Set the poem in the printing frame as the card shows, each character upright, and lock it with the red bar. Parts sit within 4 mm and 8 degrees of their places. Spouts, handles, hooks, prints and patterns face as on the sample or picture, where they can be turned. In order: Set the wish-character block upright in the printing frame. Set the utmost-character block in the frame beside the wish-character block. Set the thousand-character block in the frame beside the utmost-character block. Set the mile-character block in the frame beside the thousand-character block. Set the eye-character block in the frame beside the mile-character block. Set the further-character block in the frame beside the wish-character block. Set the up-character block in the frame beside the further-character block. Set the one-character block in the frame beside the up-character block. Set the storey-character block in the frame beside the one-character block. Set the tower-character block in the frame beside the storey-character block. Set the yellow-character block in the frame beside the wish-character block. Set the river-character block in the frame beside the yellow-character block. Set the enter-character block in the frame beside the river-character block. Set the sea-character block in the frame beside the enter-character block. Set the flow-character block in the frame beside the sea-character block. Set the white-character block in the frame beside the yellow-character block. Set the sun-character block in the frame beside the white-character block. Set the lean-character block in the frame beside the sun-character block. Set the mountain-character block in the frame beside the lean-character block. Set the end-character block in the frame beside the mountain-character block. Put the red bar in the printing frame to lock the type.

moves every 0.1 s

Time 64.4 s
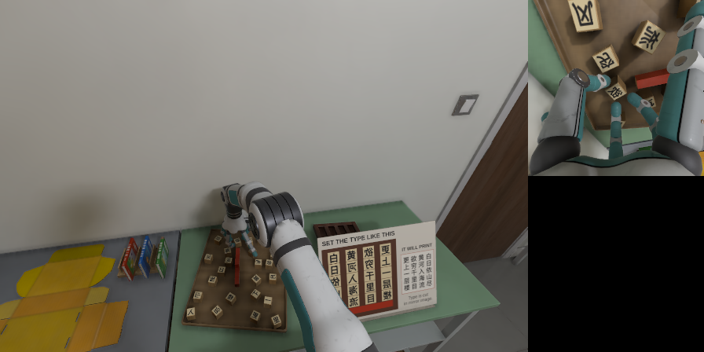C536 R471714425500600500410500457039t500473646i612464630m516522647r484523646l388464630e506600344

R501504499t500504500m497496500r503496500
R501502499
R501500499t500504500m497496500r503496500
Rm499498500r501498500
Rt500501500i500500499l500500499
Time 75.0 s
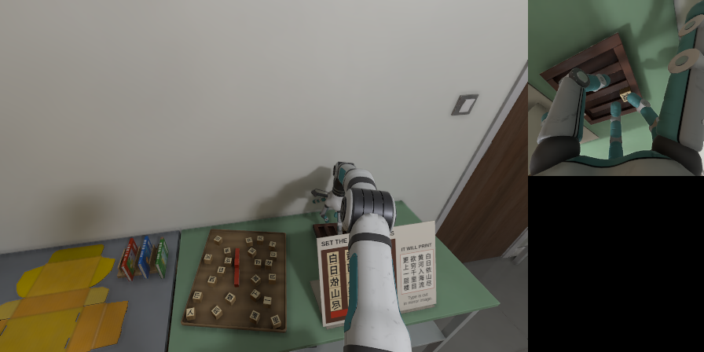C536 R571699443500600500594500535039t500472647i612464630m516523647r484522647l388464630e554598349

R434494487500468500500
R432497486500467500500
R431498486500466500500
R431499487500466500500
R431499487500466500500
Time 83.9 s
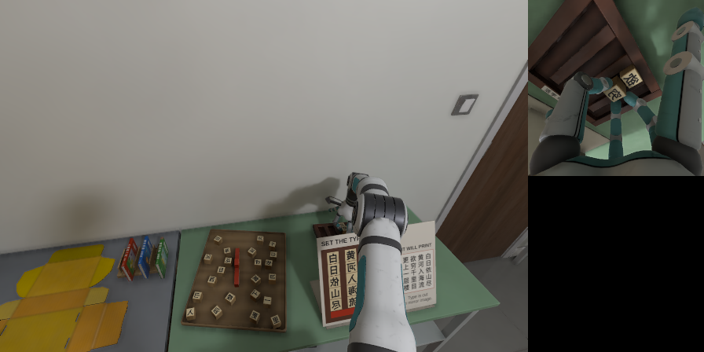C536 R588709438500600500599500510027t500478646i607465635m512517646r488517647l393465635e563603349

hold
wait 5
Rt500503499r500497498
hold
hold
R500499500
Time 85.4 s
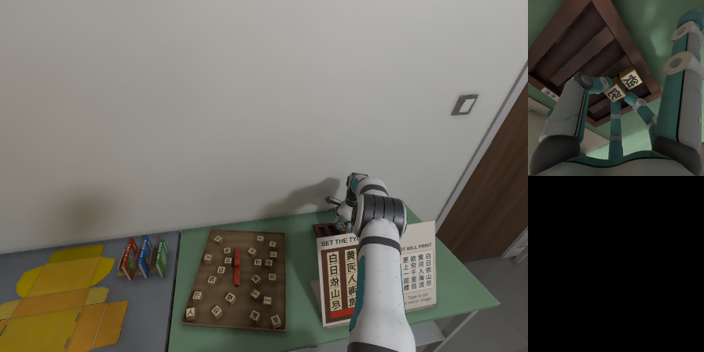C536 R588710438500600500600500509027t500477647i607465635m512517646r487516646l393465635e563604349

R500504499
R500504500
R500503501
R499501502
hold
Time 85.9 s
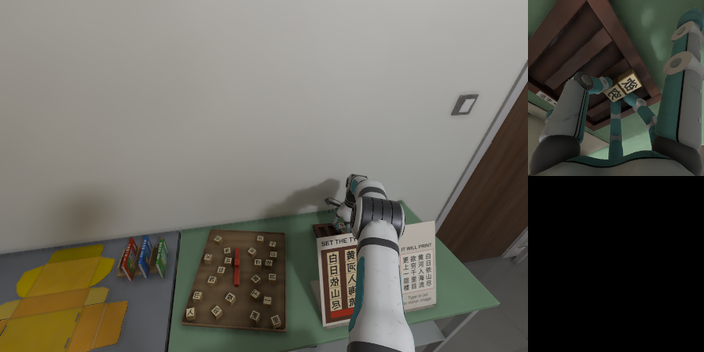C536 R588712439500600500600500509027t500477647i607465635m512517646r487516646l393465635e563607350

R499500500
hold
R500499500
hold
hold
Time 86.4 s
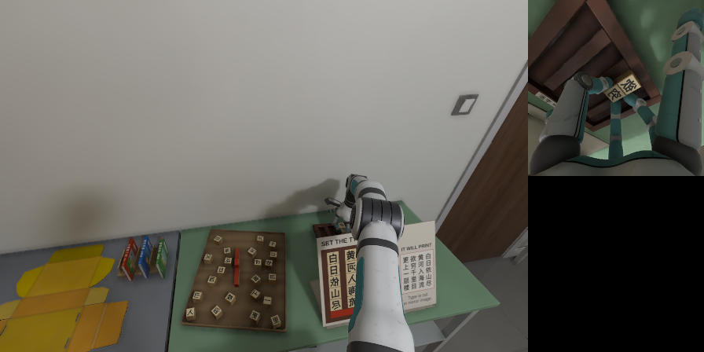C536 R588712439500600500600500509027t500478647i607465635m512517646r487516646l393465635e563607350

Rm501498500r500499500
R500498499t500501500m500499500
Rt500499500m500501500r499500500
R499498499r499500500
R499498499t500499500m501501500r499501500
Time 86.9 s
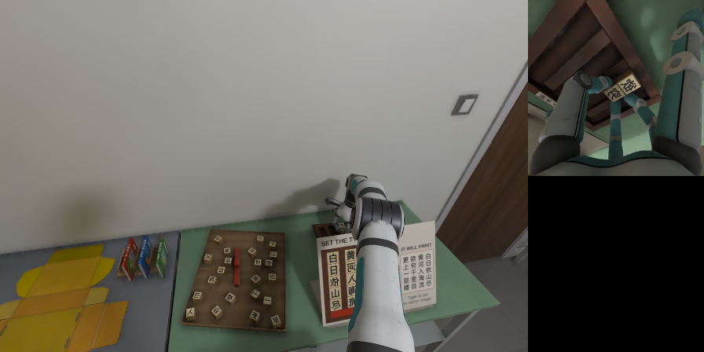C536 R588712439500600500600500509029t500476647i607465635m512518646r487517647l393465635e563607350

R500496499t500499500
R500492498t500499500m501501500r499501500
R498487498i501500499r499501500l499500499
R494482497t500496500i503499497m503504500r497504500l497499497
R488478496500501500500t500497500i505498496r498504500l495498496
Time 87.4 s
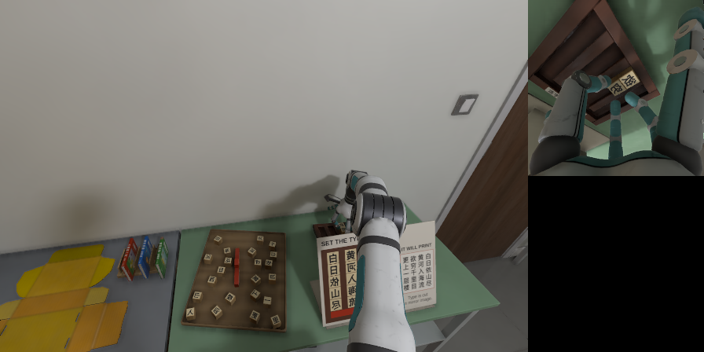C536 R587706439500600500600500509035t500473647i608465634m515520646r485520647l392465634e562603349

R476477494500503500500i505498495l495498495
R465479491500505500500
R453484488500507500500i502500498l498500498
R444490486500508500500i502500498l498500498
R439495485500508500500
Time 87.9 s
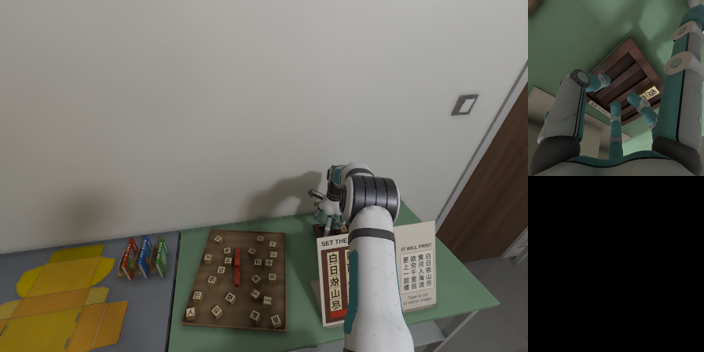C536 R564698434500600500600500498039t500472647i608465633m516522646r484522647l392465633e552588345

R438497484500508500500
R437498484500508500500i505498496l495498495
R437499484500508501500l495498495
R438500485500509501500i504499496
R439502485500509501500i502499498l498499498
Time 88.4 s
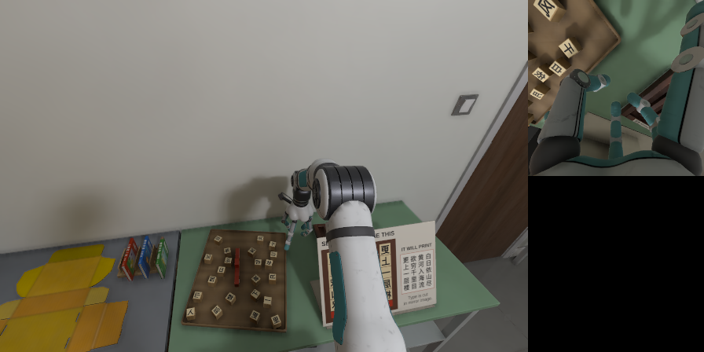C536 R531698426500600501598500482039t500472647i612464630m516522646r484522647l391465633e537579341

R443505486500508501500
R450510487499506500500
R461514490499505500500
R472517492500504501500l496499496
R485516495
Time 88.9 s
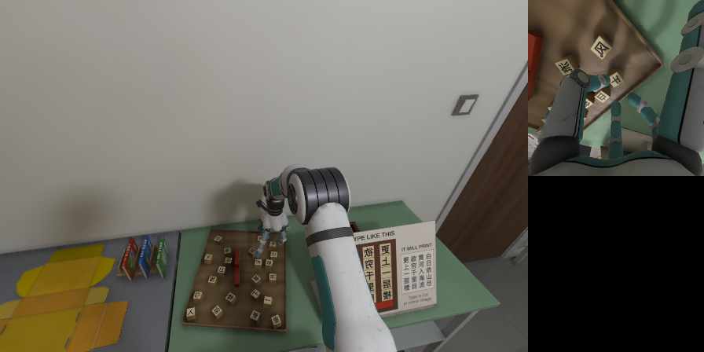C536 R509705420500600500596500472039t500472647i613463629m516522646r484522647l392465633e526580340

R494512497l497499498
R499507499
R500503500l496499496
hold
R501499499
hold
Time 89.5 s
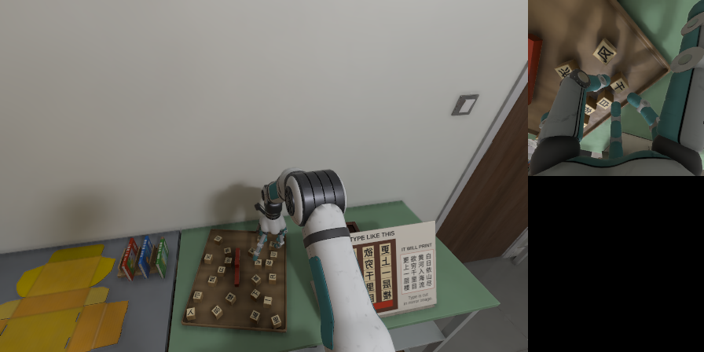C536 R508708420500600500596500472039t500472647i613463629m516522646r484522647l388464630e524582341

hold
hold
hold
R502499500
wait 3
R503502500500501500500
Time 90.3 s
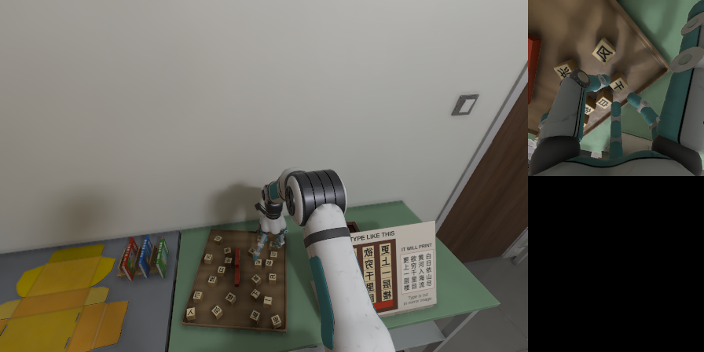C536 R508708420500600500596500472039t500472647i613463629m516522646r484522647l388464629e525582342

R504506501
R505509501
R504511501
R502510500
R501507500t500503500m499499500r501498500
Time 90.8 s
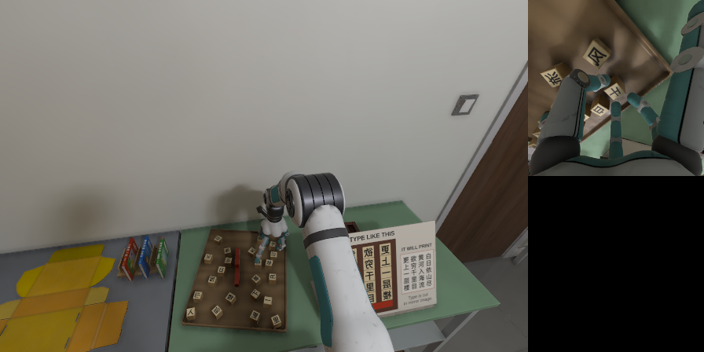C536 R509713421500600500596500471039t500472647i613463629m516522646r484522647l388464629e525586343

R501504499t500506500m497496500r503496500
R501502499t500506500r503496500
R501501499t500505500m497496500r503496500
Rt500502499m499499500r501499499
Ri499501501r501499499l501500501
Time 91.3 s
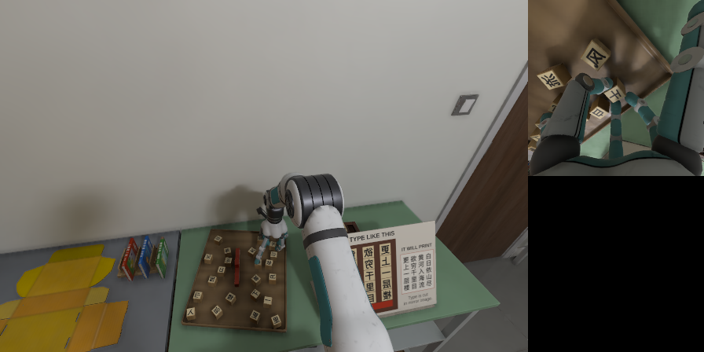C536 R509715421500600500596500471029t500478647i613463629m513519647r487518647l388464629e525587344

Ri498501502l502501502
hold
R501498499i498501502r500499500l502501502
R501496499
R501493499
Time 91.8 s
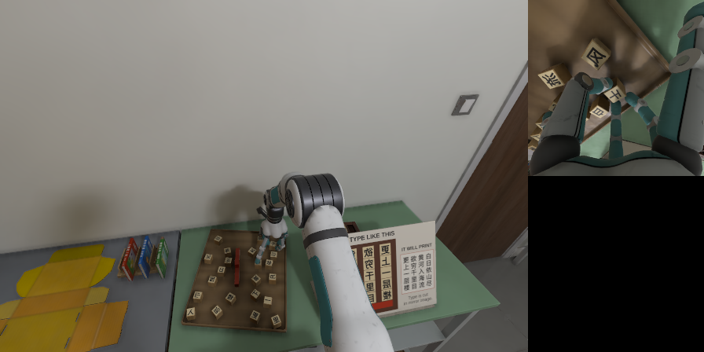C536 R510714421500600500596500471029t500478647i610465632m513519647r487519647l390465632e525586344

R501488499m500499499l501500501
R501484499
R501482500
R500482500
R500487499
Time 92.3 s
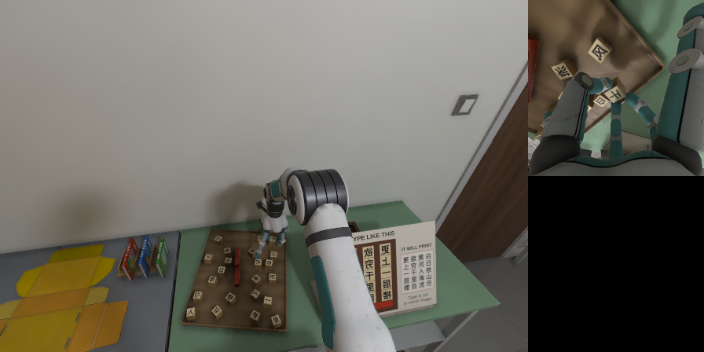C536 R509706421500600500596500471029t500478647i610465632m513519646r487518647l391465632e525582341

R501491499
hold
hold
hold
R502497499t500503499i499500501m500498500r501497499l501500501
R505495500500499500500i498500502l502501502
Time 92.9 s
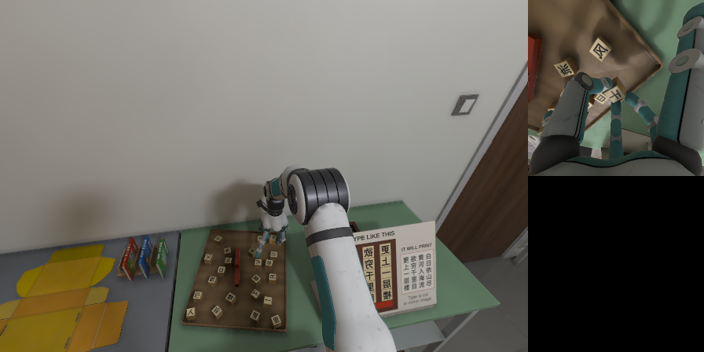C536 R510705421500600500596500471029t500478647i610465632m513519646r487518647l391465632e526581341

R514490501500498500500m499498499
R523486502500497500500t500503499m499497499
R536483504500495500500i498501501
R546484505500493500500m499498499
R556488506500492500500i498501502l501500501
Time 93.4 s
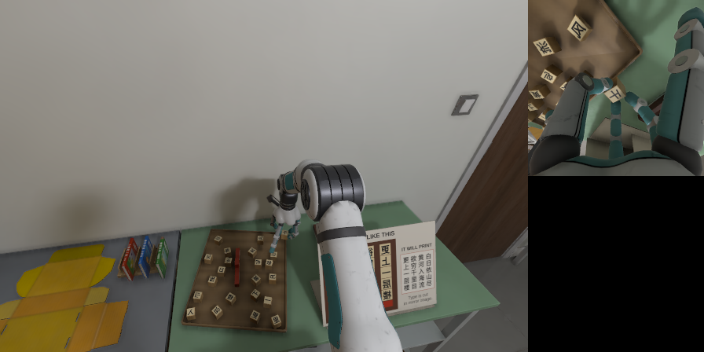C536 R524698423500600500598500479028t500478647i606466635m513518646r487518647l393465634e533577339

R561493507500492500500t500504498i495501503
R563497507500492500500
R562499507500492500500i498501501
R562499508500491499500t500503499i499501501
R562499508500491499500
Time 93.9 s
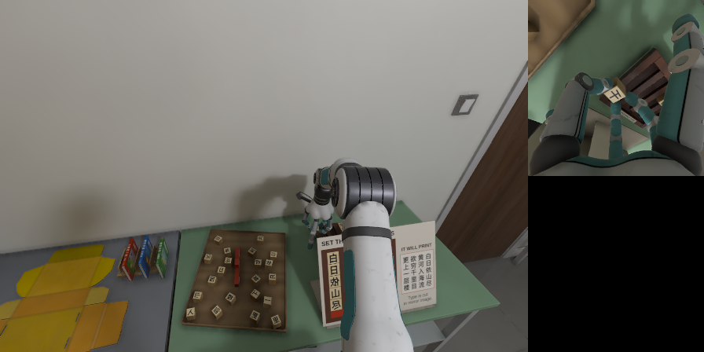C536 R556697427500600500600500494028t500479646i602467637m513518646r487518647l393465635e547580341

R561500507500492499500
R558501506500492500500
R550504506501493500500
R540507504501495500500
R527512502500496499500
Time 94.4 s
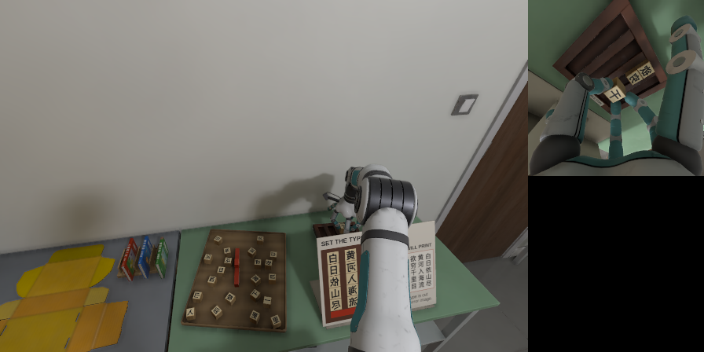C536 R584699431499600500600501508028t500479647i601467638m513518646r487518647l393465635e561589344

R516514501
R507516501
R502515500
R500513499
R500509499501499500500
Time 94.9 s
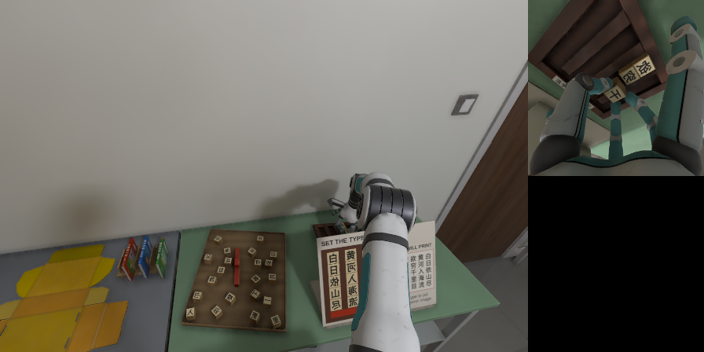C536 R589707432500600499600500510028t500479647i601467638m513518646r487518647l393465635e563596346

R499505499
R499502499
hold
hold
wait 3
R499499498
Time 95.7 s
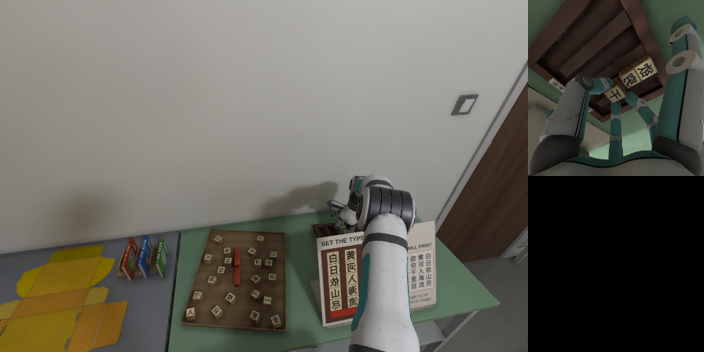C536 R589709432500600500599500511028t500479647i601467638m513518646r487518647l393465635e563596346

hold
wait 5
R499499500
hold
hold
R499500499
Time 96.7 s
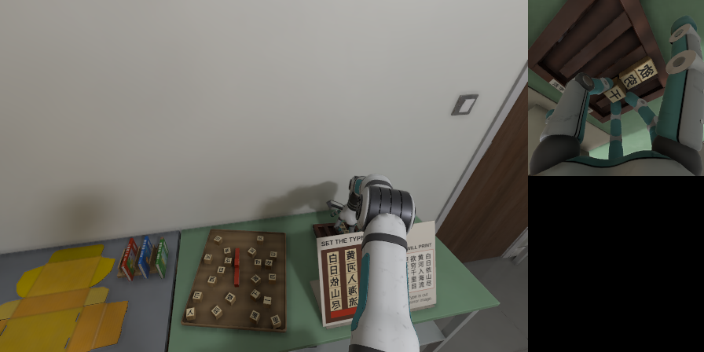C536 R589709432500600500599500511028t500479647i601467638m513518646r487518647l393465635e563596346

R499502499
R500504499
R500504500
R500504500
R499503501
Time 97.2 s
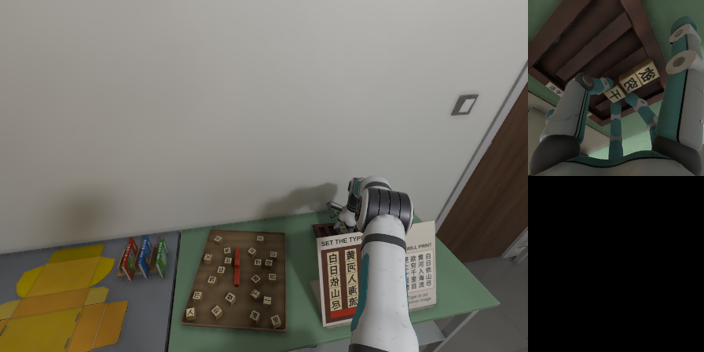C536 R589712432500600500599500511028t500479647i601467638m513518646r487518647l393465635e563598347

R499502501
R499500501
R500499501
Rm501497499
hold
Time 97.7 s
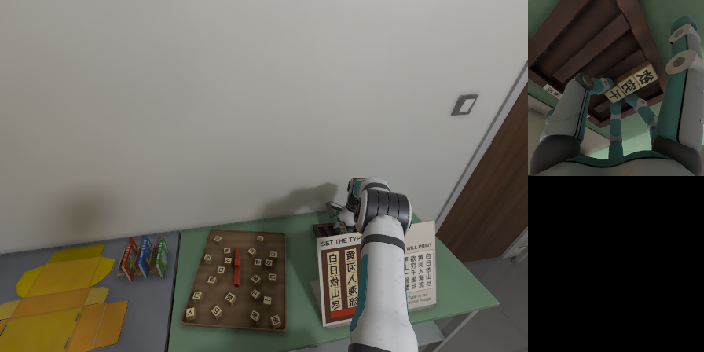C536 R589712433500600500599500511028t500479647i601467638m513518646r487518647l393465635e563600348

hold
Rt500502499m500499499r501498499
R499498499t500501500m499500500r499500500
Rt500499500m500501500
Rr499501500
R500498499t500499500m501501500r499501500
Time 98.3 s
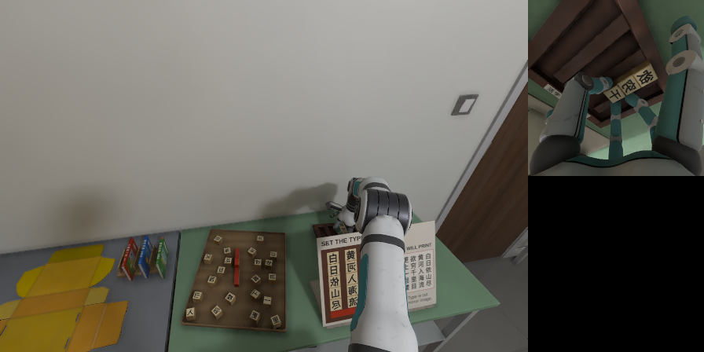C536 R588712433500600500599500511030t500477647i601467638m513519646r486519647l393465635e563599347

R500497499t500498500m501501500r499501500
R500493499m501501500r499501500
R499488498
R495481496500499500500t500496500i505498497m503503500r498503500l498499498
R489478493i508497494l496499496
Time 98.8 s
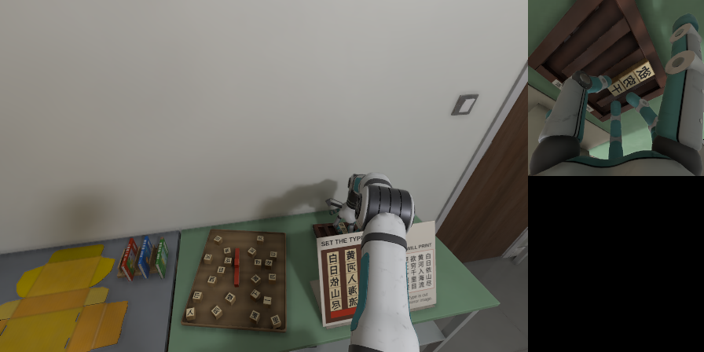C536 R587706432500600500599500511036t500474647i605466636m515521646r484521647l393465634e562596346

R478477488500499500500i508497493m501502501l495498495
R468479482500498500500
R457484476500498500500l497499497
R450490471500497500500i505498495
R446495468500497500500
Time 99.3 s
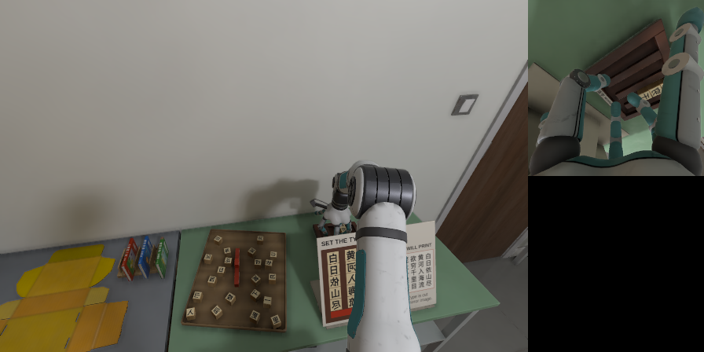C536 R567698421500600501599500515039t500472647i607465634m516523647r483522647l388464629e553578339

R445497466499496500500i506498495
R446499463499496500500
R448499461500496501500i503499498
R450499459500496501500i504499497
R452499457499496501500
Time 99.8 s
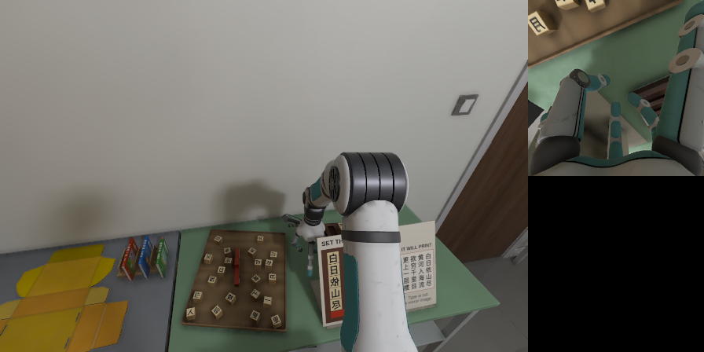C536 R539698401500600501597499523039t500472647i612463630m516522647r483522647l388463629e540565329

R455499454499495500500i502500498
R458499451500495500500
R462499447500495501500
R466500445499495501500i503499497
R471501443499495501500
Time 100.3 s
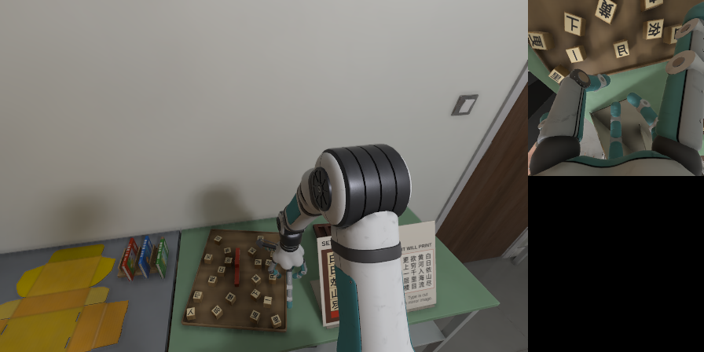C536 R518698374501600500595499532039t500472647i611464631m516522647r483522647l388463629e531554315

R475502442499495501500
R482506444500496500500i502499498
R488510449500497500500
R493514459499497501500
R496516471499498501500
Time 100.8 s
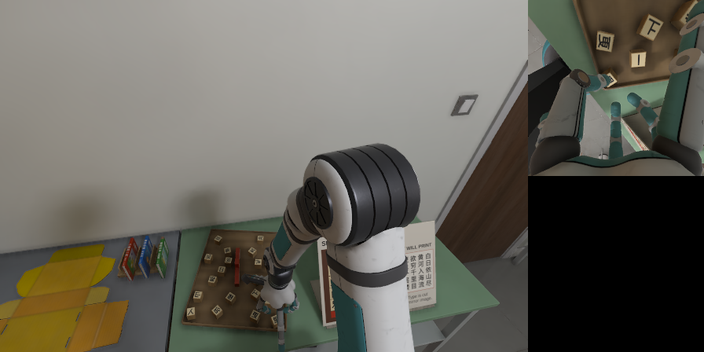C536 R510703348500600500593500538039t500472647i613463629m516522647r483522647l388463629e526549305

R499516483
R500513491
R501508497
R501503499
R501500500
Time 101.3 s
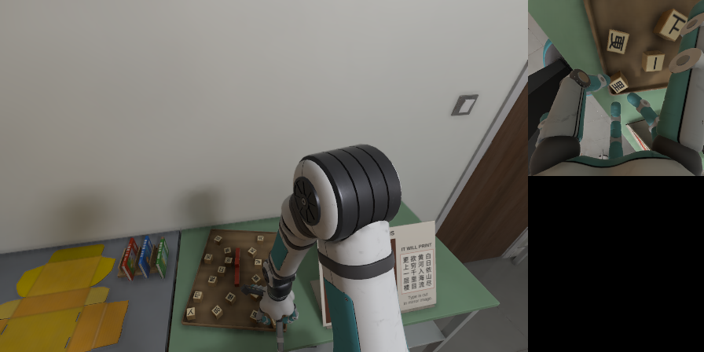C536 R509708345500600500592500538039t500472647i613463629m516522647r483522647l388463629e524551309

R501499500500499500500
hold
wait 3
R502500500
hold
hold
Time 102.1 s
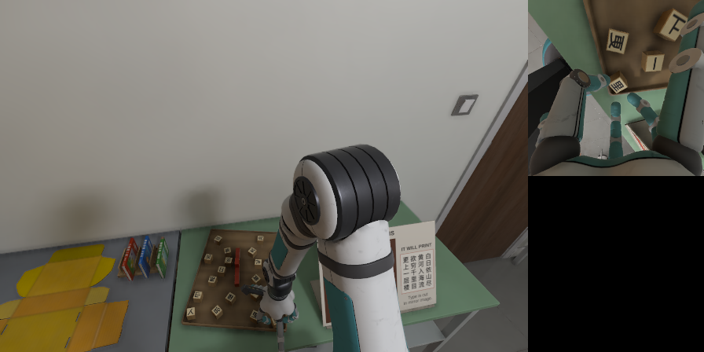C536 R510709345500600500592500539039t500472647i613463629m516522647r483522647l388463629e524552309

hold
R502502501
R503505502
R503509502500501500500
R503511502
R502510501
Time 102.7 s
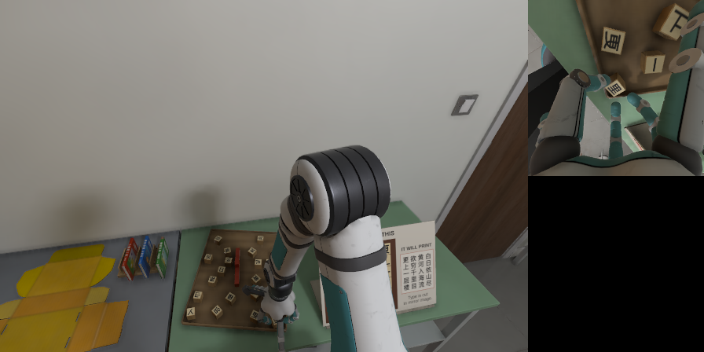C536 R510712346500600500593500538039t500472647i613463629m516522647r483522647l388463629e523554313

R501508500t500503500m499498500r502498500
R501505499t500506500m497495500r504496500
R501502499t500506500r504496500
Rt500503499m498497499r502497499
Rt500502499i499500501m498498499r501498499l501500501
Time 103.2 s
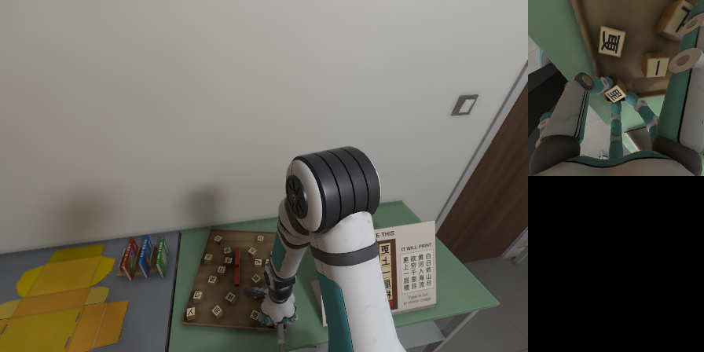C536 R511715346500600500593500538030t500478647i613463629m514519647r487519647l388463629e522556315

Rt500502499l502501502
Ri498501502
Rl502501502
hold
R501497499m500498500
R501494499
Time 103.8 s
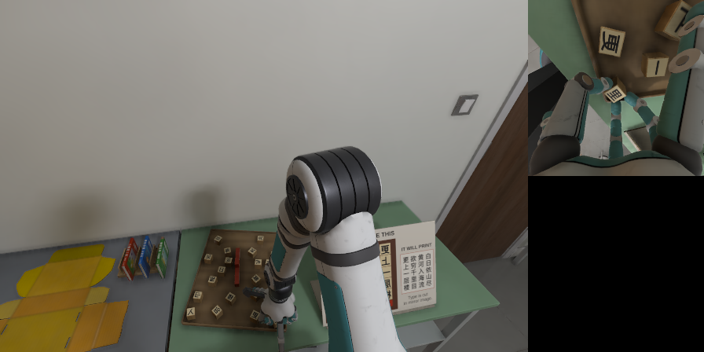C536 R510715346500600500592500538028t500478647i611464631m513518647r487518646l390464632e522556315

R501489499
R501484499
R501482499
R501483499
R501487499
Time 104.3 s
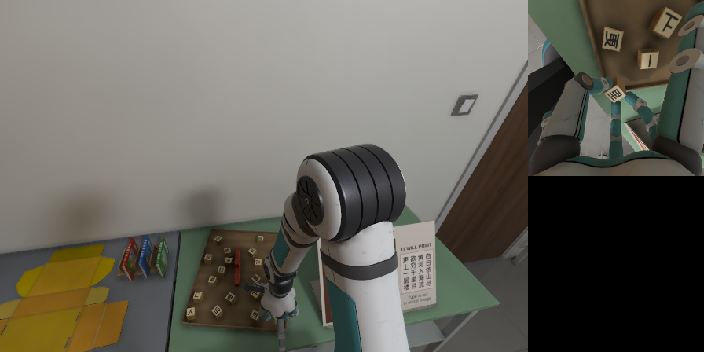C536 R510707346500600500592500538028t500478647i611464631m513518647r487518646l390465632e525551308

R501491500
hold
R501498500
hold
hold
R501498501t500503499i499500501m498498498r501497499l502500502
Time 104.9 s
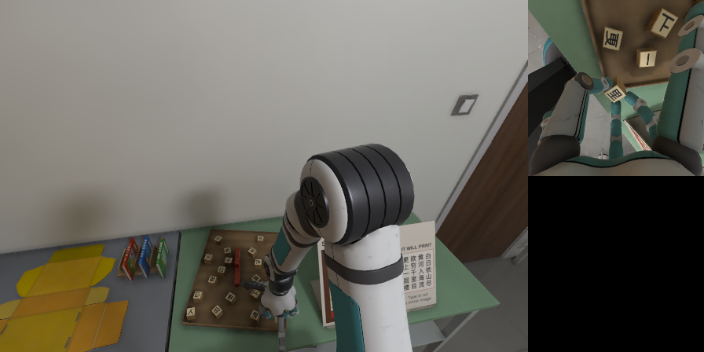C536 R510705346500600500592500538028t500478647i611464631m513518647r487518646l390465632e525550306

R501495504t500504499i498501502m498497498l504501503
R502490512i497501503l505502504
R503486521500502500500i497501503
R506484534500503500500t500504498l504501503
R510485544500503500500
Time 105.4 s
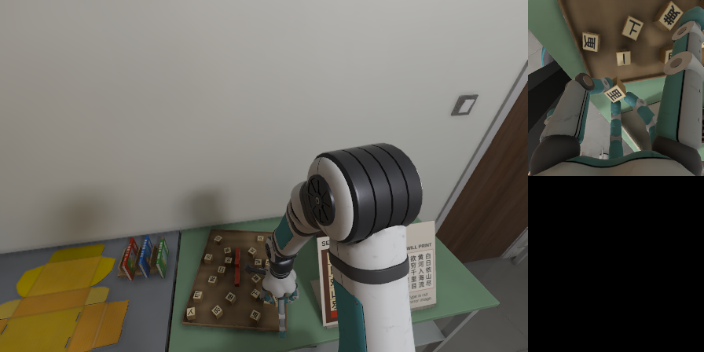C536 R512699358500600500593500536027t500479647i607465634m512517646r487518646l396466636e527549306

R516489552500504500500
R521493556500504500500
R528497555501504500500
R534499552501505500500
R539499548501505500500
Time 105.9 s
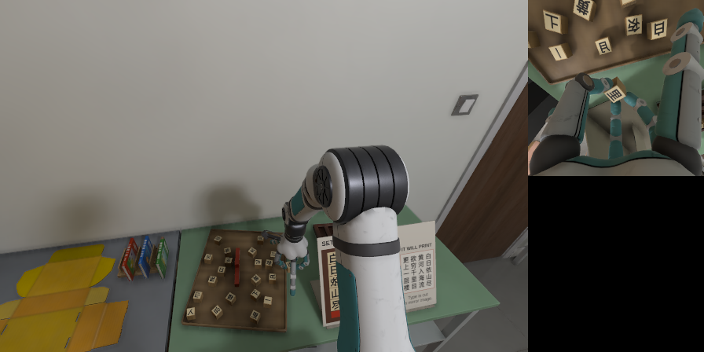C536 R525697387500600500596500528027t500479647i606466635m512518646r487518646l398466638e533556319

R543499545501504500500
R547499541501504500500
R550499538500504500500
R552499534500505499500
R554499531501505499500
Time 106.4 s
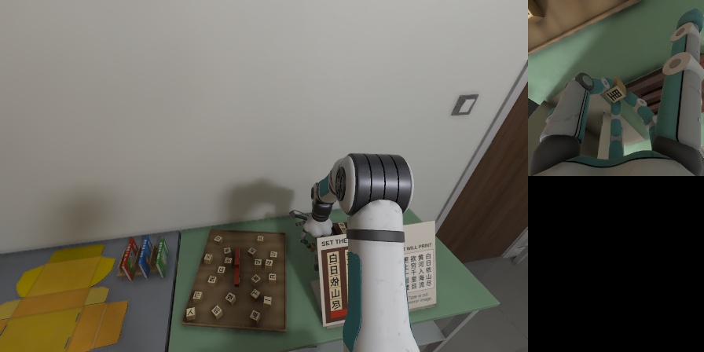C536 R551697408500600499598500520027t500479647i606466635m512518646r487518646l398466638e544566330

R555499529501504500500
R556499527501504500500
R556501524501504499500
R554503521501504499500
R546506517500504500500
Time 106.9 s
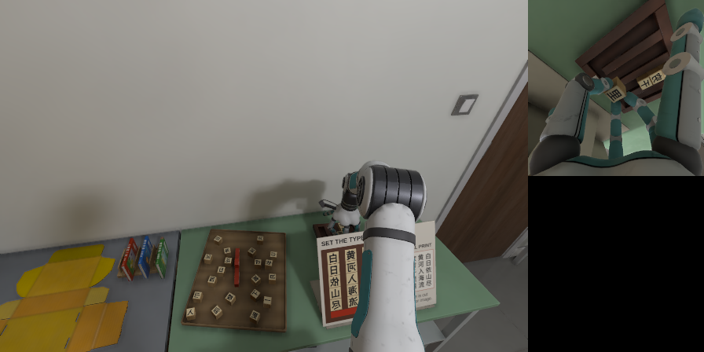C536 R580698421500600500599500512027t500479647i606466635m512518646r487518646l398466638e557578338

R537509514500504500500i500499500m500497499r502497499
R526513509
R516515505501501499500
R506515501
R501513500
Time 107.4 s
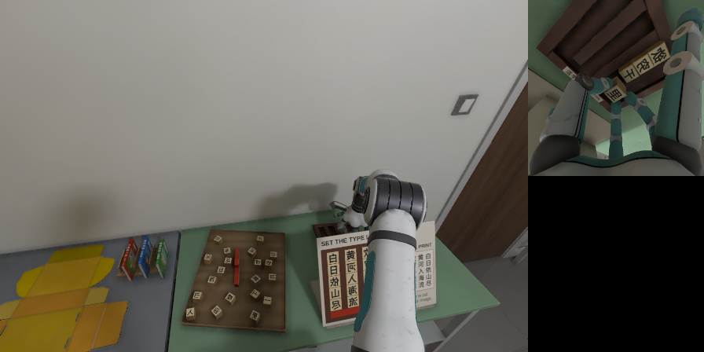C536 R590706425500600500600500509027t500479647i606465635m513517646r488518646l398466638e563588342

R500510499
R500507499
R500504499
hold
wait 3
R499499499
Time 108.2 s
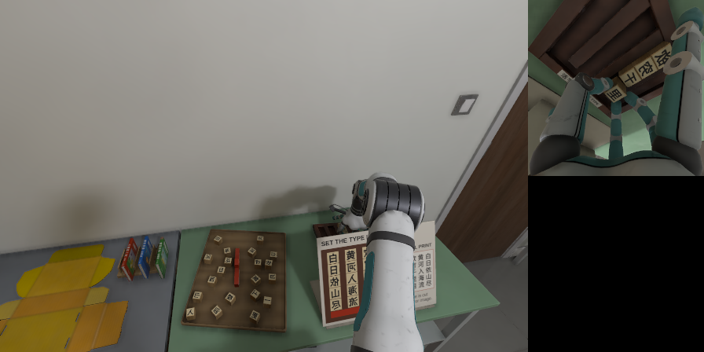C536 R590709425500600500600500509027t500479647i606465635m513517646r488518646l398466638e564590343

R498499499
hold
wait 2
Ri500501500m500499499
hold
hold
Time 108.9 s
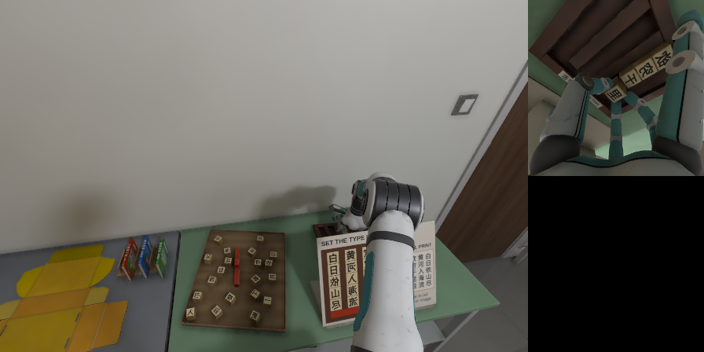C536 R590709425500600500600500509027t500479647i606466635m513518646r488518646l398466638e564590343

R500500498500501500500i499500501
R500502499i498501502m499498500
R500503499500501500500
R499504499i501500499
R499504499
